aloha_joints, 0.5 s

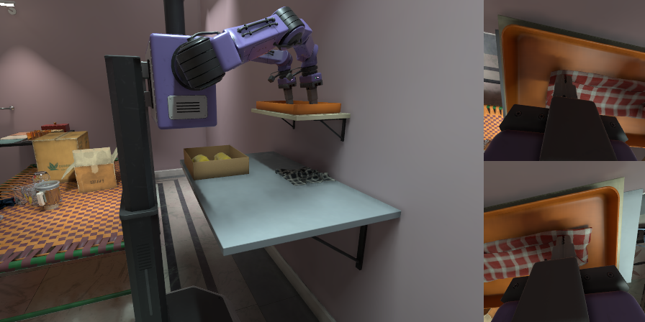R joints 115 -7 58 50 -32 -89 78, 622 45 1137, 22 -1 -98, -4 -100 0, 3. L joints 124 36 51 79 -42 -82 53, 630 251 1136, 22 -1 -98, -4 -100 1, 2. Torso joints 841. Base. Camera -87 -902 1191, 36 90 -26, 93 -37 -1
[2.171, 0.633, 0.889, 1.372, -0.736, -1.430, 0.930, 0.03, 2.012, -0.130, 1.020, 0.873, -0.561, -1.554, 1.356, 0.03, 0.841, 0.000, 0.000, 0.000]

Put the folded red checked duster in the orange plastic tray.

[2.157, 0.623, 0.889, 1.351, -0.727, -1.436, 0.920, 0.00, 1.994, -0.143, 1.018, 0.839, -0.552, -1.566, 1.344, 0.06, 0.841, 0.000, 0.000, 0.000]
